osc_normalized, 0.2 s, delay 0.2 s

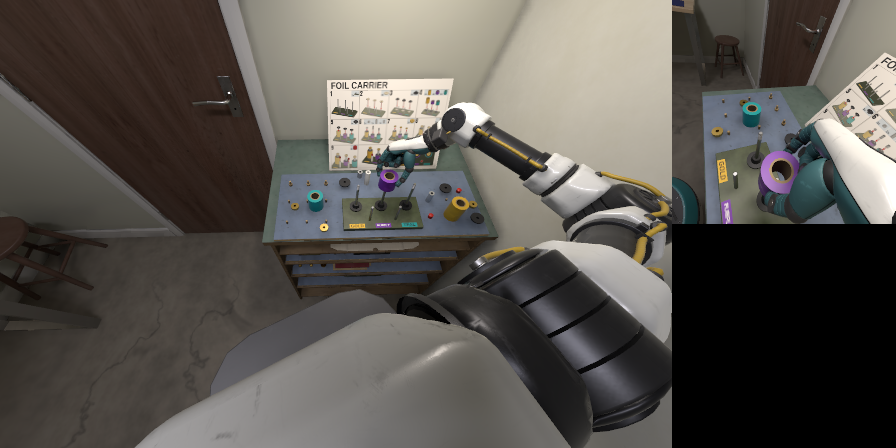R 407 -370 171, -17 34 -92, 90 44 0, 29, tips 15 17 124, 15 77 125, 7 45 62, -10 42 56, -22 41 51. Base. Camera 57 -35 672, 47 -22 -86, -42 -91 0

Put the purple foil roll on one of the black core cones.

[-0.003, -0.001, -0.143, 0.000, 0.000, 0.000, 0.72, 0.000, 0.000, 0.000, 0.000, 0.000, 0.000, 0.000, 0.000, 0.000, 0.000, 0.000, 0.000, 0.000, 0.000, 0.000, 0.000, 0.000, 0.000]
